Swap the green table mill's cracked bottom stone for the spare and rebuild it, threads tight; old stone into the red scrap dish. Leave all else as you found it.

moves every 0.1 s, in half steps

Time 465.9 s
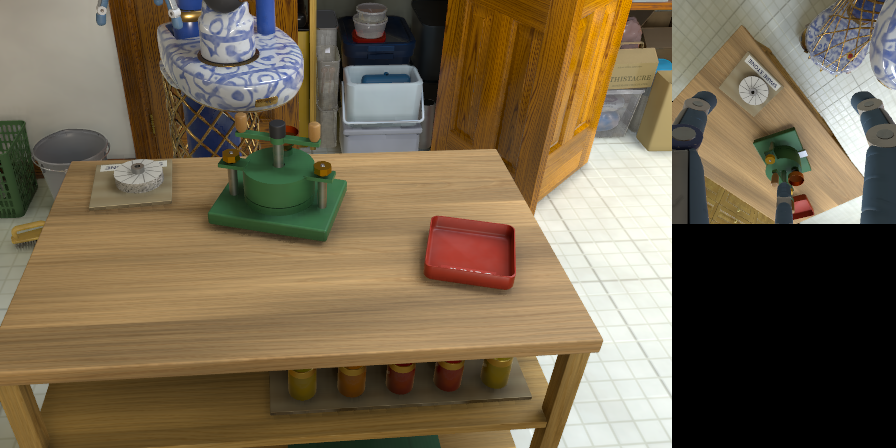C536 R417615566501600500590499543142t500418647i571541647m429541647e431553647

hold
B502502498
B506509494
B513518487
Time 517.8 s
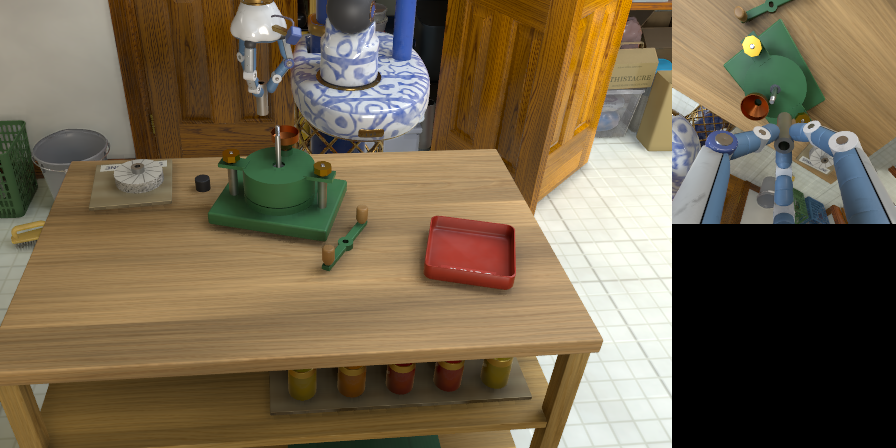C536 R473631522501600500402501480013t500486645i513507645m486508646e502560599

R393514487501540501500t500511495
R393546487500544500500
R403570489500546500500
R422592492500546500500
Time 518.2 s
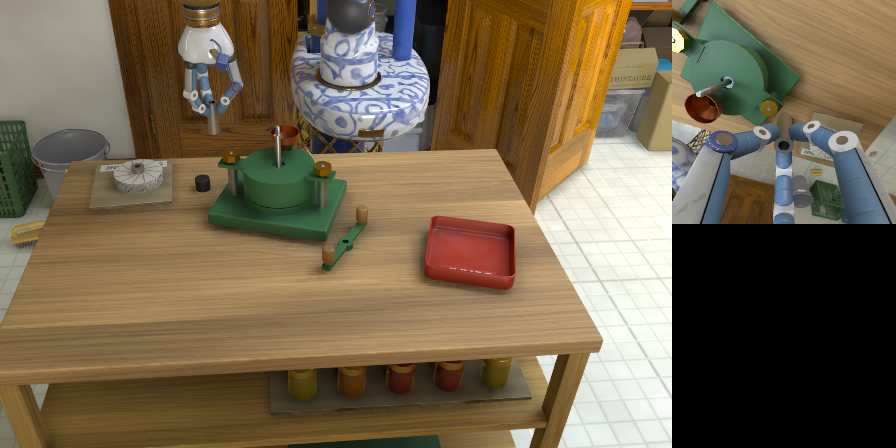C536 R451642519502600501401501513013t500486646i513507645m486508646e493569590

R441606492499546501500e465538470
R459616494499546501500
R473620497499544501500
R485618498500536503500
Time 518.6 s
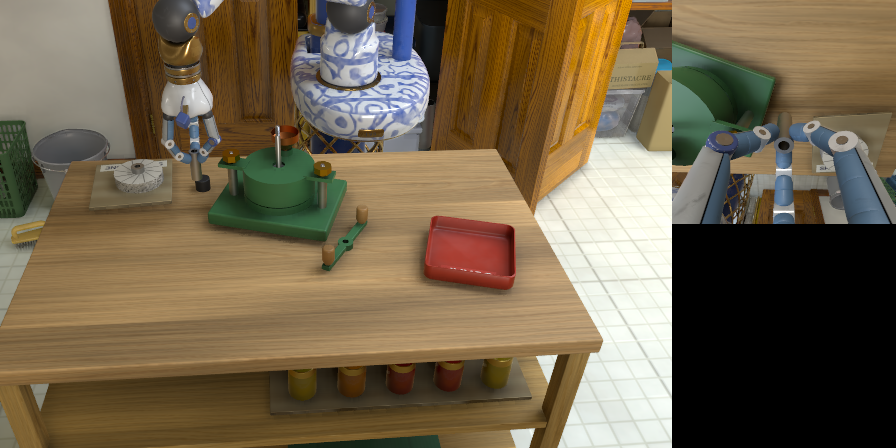C536 R443667518502600501410501544013t500486646i513507645m486508646e487577583

R494606500500528503500
R500580500499516501500
R501552499
R501530501
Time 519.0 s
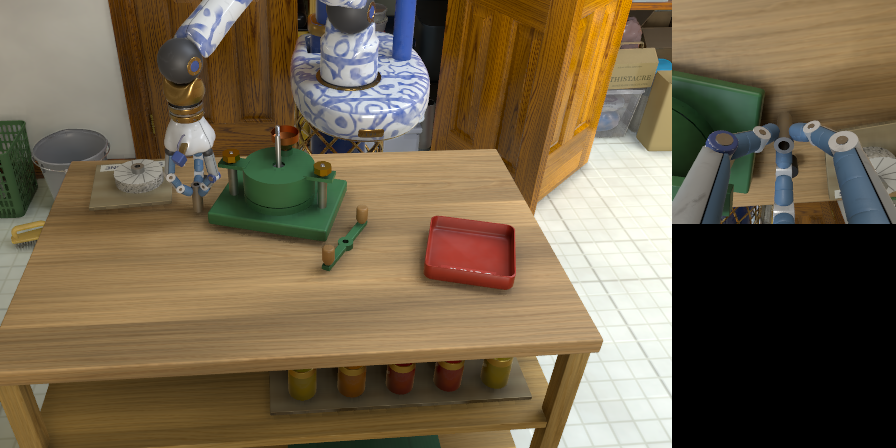C536 R442682518501600500415501552013t500486646i513507645m486508646e485584578

R501514499
hold
R500500500
hold
hold
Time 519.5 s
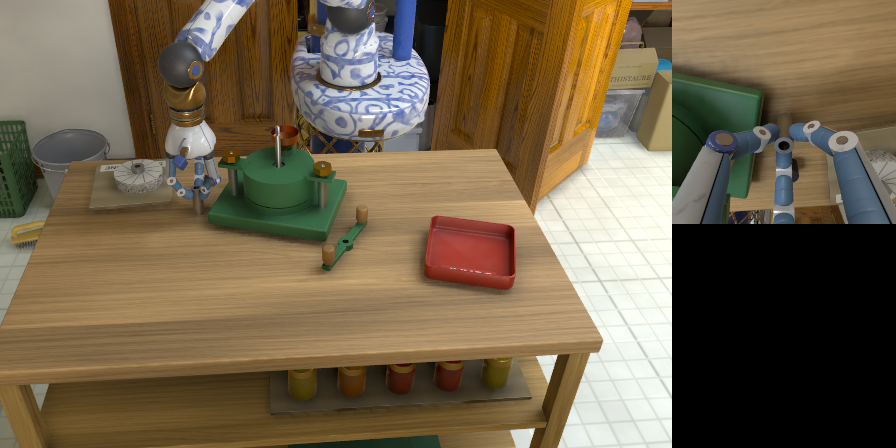C536 R442683518501600500415501552013t500486646i513507645m486508646e485584577

Rt500506497i493496496m507496496
R500502500500498500500t500501500i499500500m501500500
Rt500499500i501500500m499500500
R500500500500496500500t500498500i501500500m499500500
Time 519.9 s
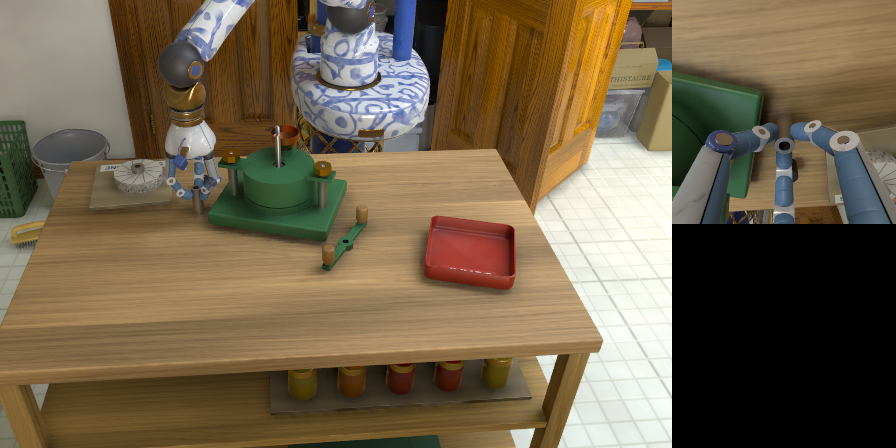C536 R442683518501600500414501551017t500485646i514508646m485509646e485584577

Rt500498500i502501500m498501500
R501500501500498500500t500497500i502501500m498501500
R501498501500498500500t500492500i506504500m494504500
R500494500m495503500
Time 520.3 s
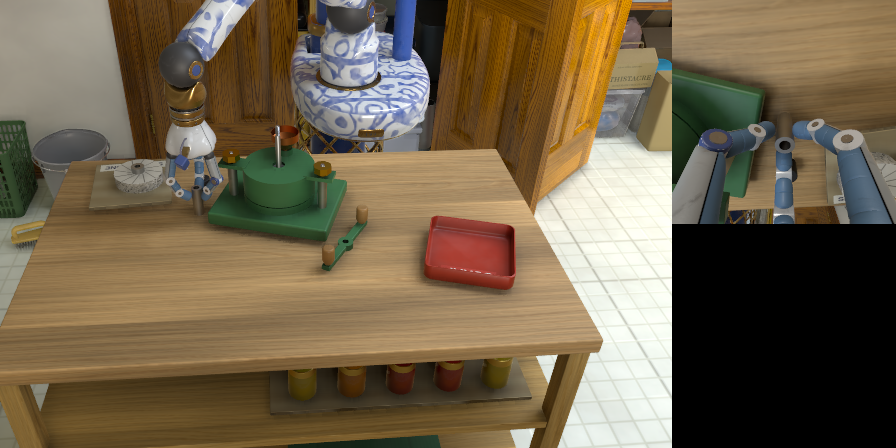C536 R442683518501600500413501549026t500479646i518510646m481511646e485584578

R500474500500498500500
R501448499500500500500t500497501i503502501
R510414499500508500500t500493501i507504501m494503501
R521390500500516500500m494503500
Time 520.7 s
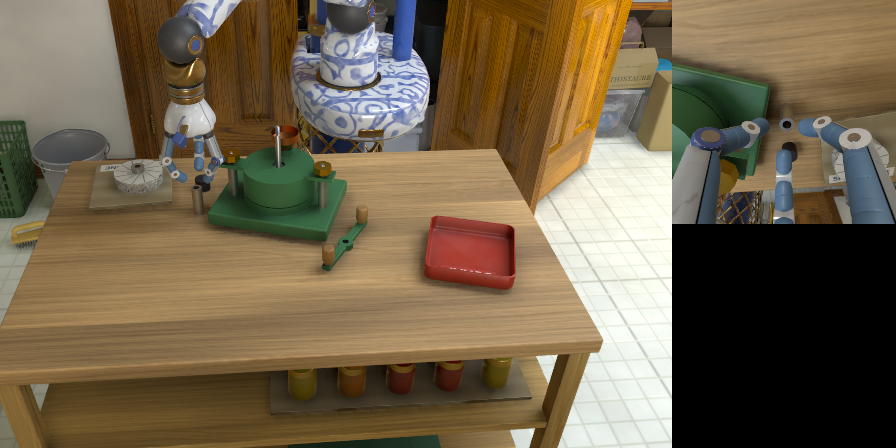C536 R444669517501600500415501552038t500472647i523514647m477513647e487580580

R543384499501522499500t500495500m495503500
R565388494501528499500
R588402493501530499500
R607418492500530500500
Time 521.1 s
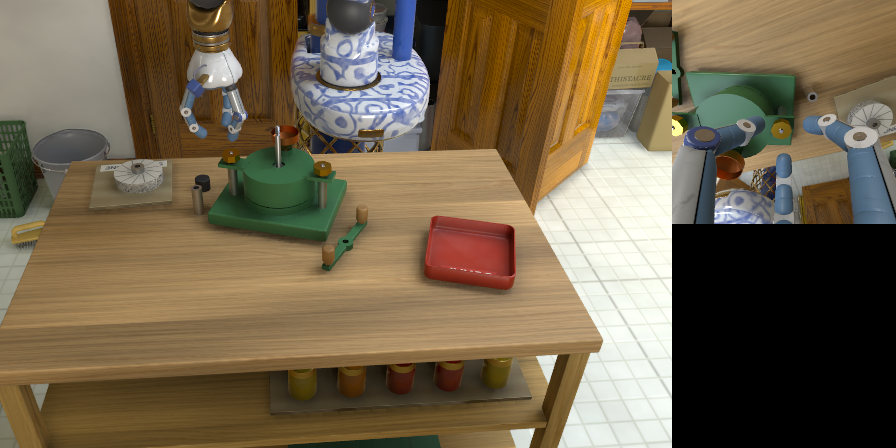C536 R459647517501600500427501568046t500469647i527516647m473515646e497570586

R619442491500530500500
R628464492501530499500
R631492489501528499500
R628518489501528499500e545488511
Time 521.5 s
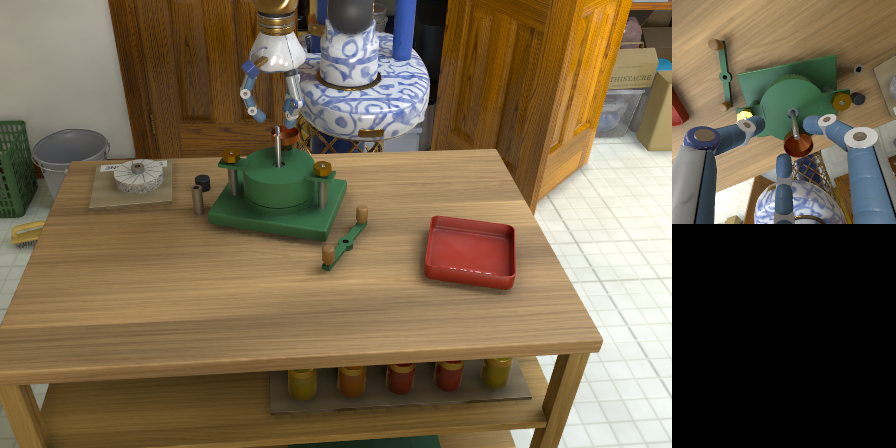C536 R486641515500600500443500582046t500469647i527516647m473516646e510564592

R608552491501528499500e534498499
R582576492501524499500
R547572495500516500500
R520554498
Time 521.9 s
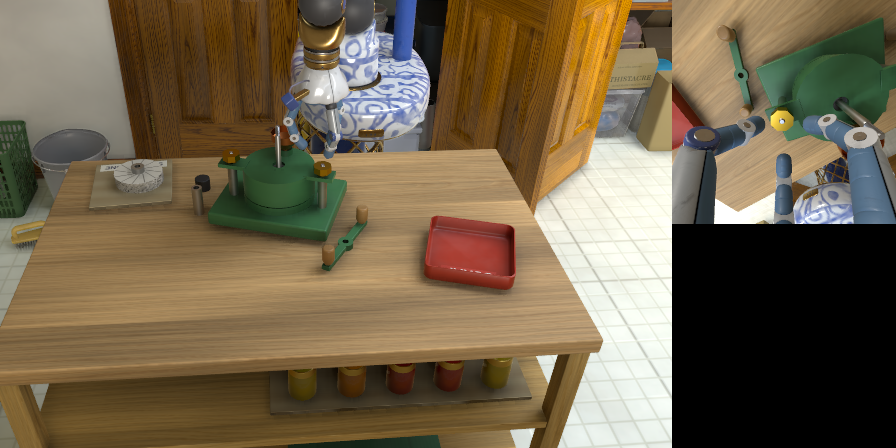C536 R501655514500600501456499590046t500469647i527516647m473516646e516565590

R504528502499502499500
hold
hold
hold
hold
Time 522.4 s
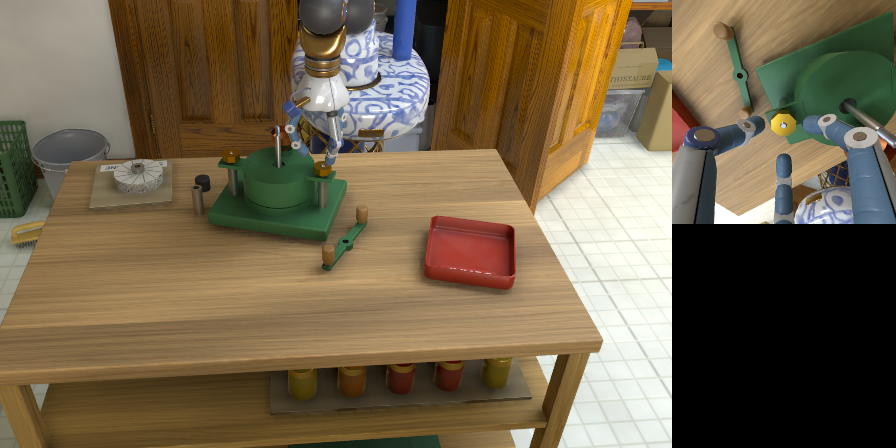C536 R502658514501600500457500590046t500469647i527516647m473516646e516565589

R501510501500488500500
R503522503500480500500
R501532501500484500500
R501534499500492500500
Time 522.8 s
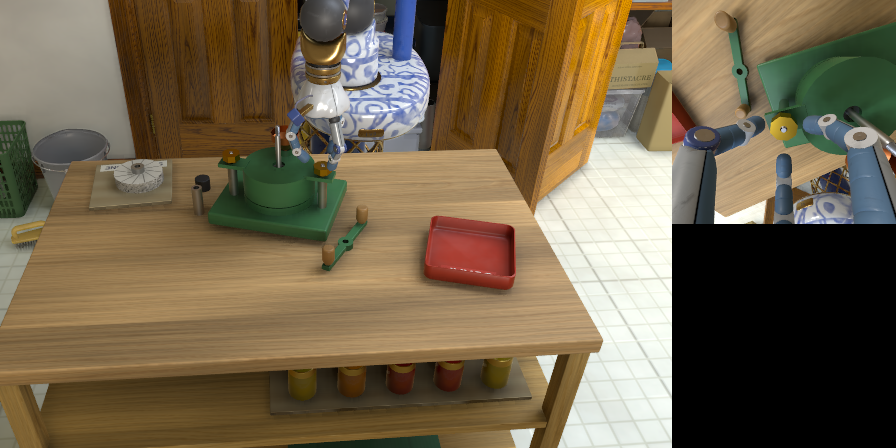C536 R502662515501600500448500585046t500469647i527516647m473516646e516566588

R500526500500496500500
R500516500500496500500t500503500i497498500m502499500
Rt500509500i492495500m507496500
R500502500500502500500t500512500i490494500m510494500
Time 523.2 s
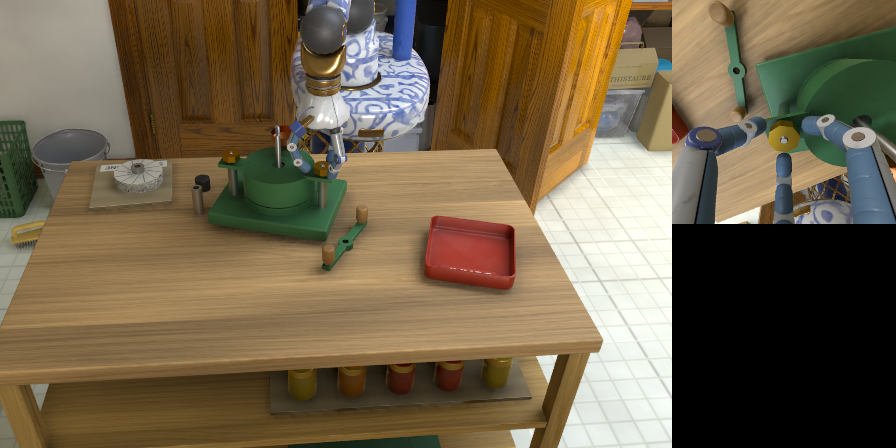C536 R502666515501600501446500584040t500472647i524514647m475514646e516567587

Rt500503499i495497498m504498499
R500500500500504500500t500512494i484491491m515491492
Rt500524487i471483480m526485482
R500498500500502500500t500531481i464479471m534480473
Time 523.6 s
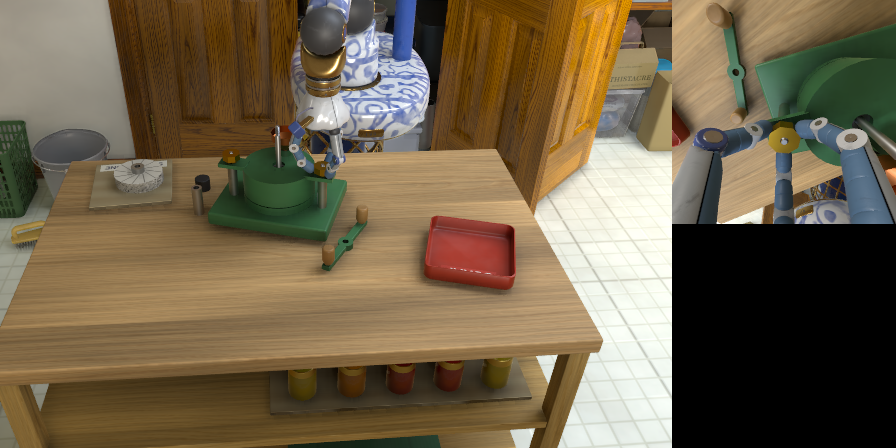C536 R502666514501600501448500585027t500478646i519511645m482510644e516567587

Rt500528484i467481476m531483478
Rt500521489i474484483m524488485
Rt500520490i475484484m523489486
hold
Ri475483484m524489486
hold
R499494501
hold
R499494501t500522489i473482482m526488484
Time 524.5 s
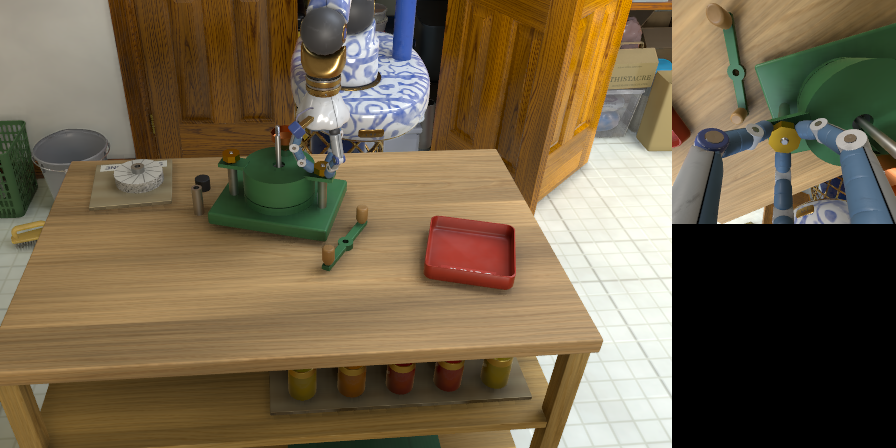C536 R502666514501600501448500586025t500479645i518511646m482509644e516567587

Rt500525486i470480478m529486480
Rt500527484i467479474m532485477
Rt500529483i466478472m534484475
R499494501500482500500
R499492501500450500500
R499492501499418499500
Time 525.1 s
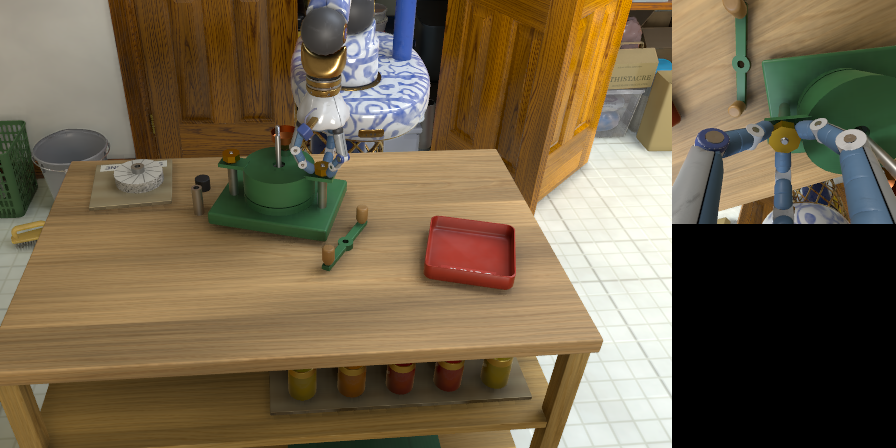C536 R502666515501600501429500571025t500479645i518511645m482509644e515567587

R499494501499396499500
R499494501499386501500
R499494501500384500500
R499494501500382500500
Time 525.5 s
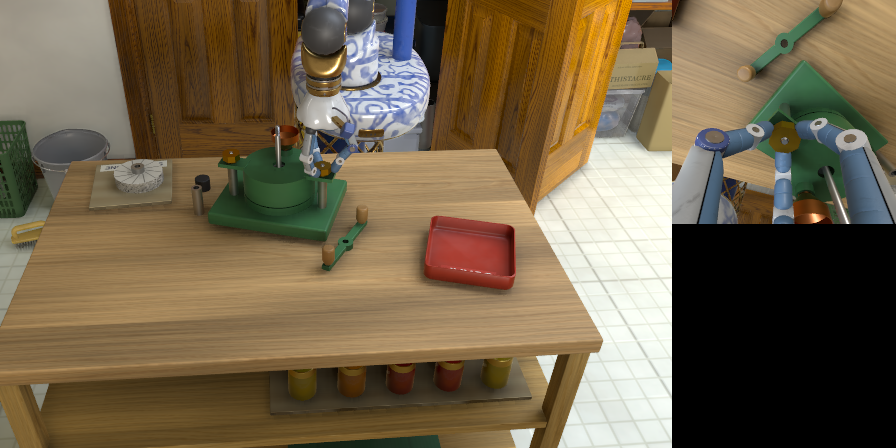C536 R502666515501600501400501495025t500479645i518511645m482509644e511567588

R499494501500380500500
R500494500500380500500e467500506
R500494500501382499500
R500494500501382499500i467477472m534485475
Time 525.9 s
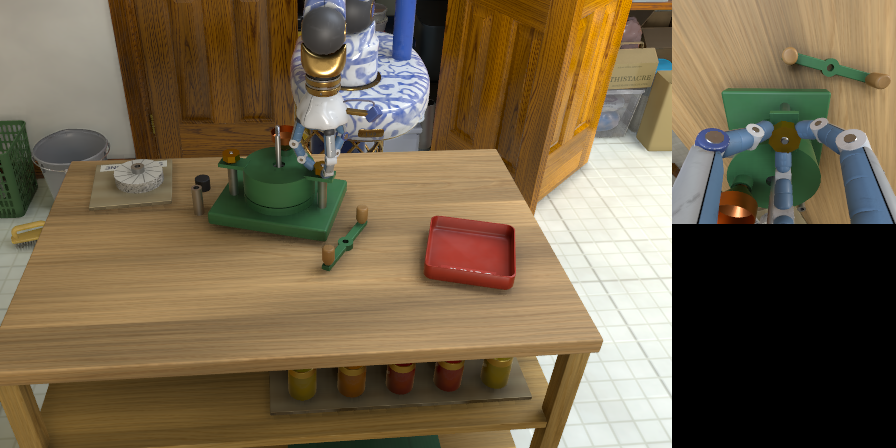C536 R502666515501600501440501420025t500479645i518511645m483509644e504567588

R500494500500382500500
R500494500499382499500
R501494501500382500500
R501494501500382500500
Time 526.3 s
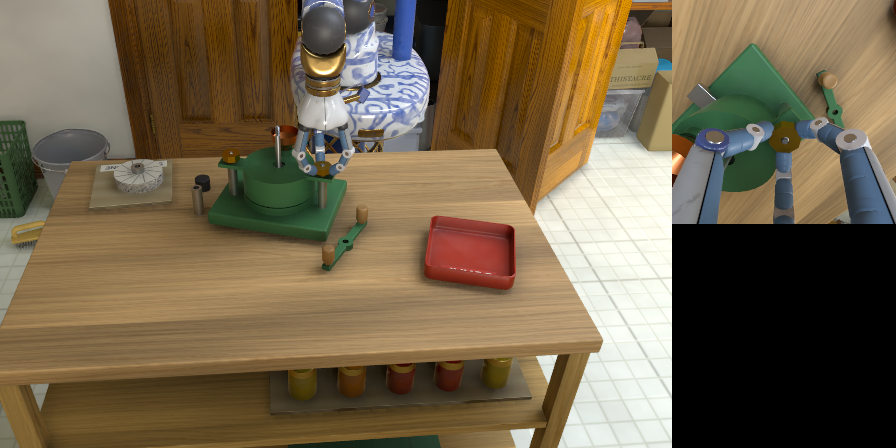C536 R502666515500600500523500403025t500479645i519511645m483510644e499567589

R501494501500382500500
R501494501500384500500
R501494501500384500500e467510503
R501494501503382500500
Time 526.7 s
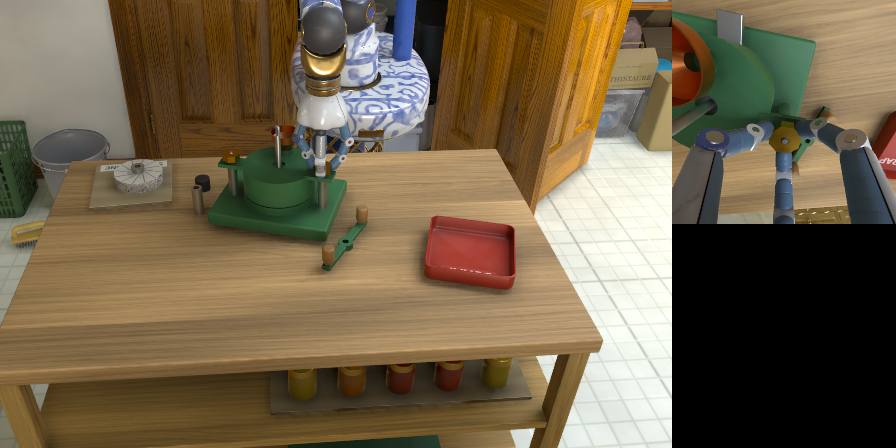C536 R502666514501600500589499454025t500479645i519511645m483510644e493569589

R500494503503382500500
R501496504500382500500
R501496504500382500500
R500496503500382500500t500515493i481487489m519492490
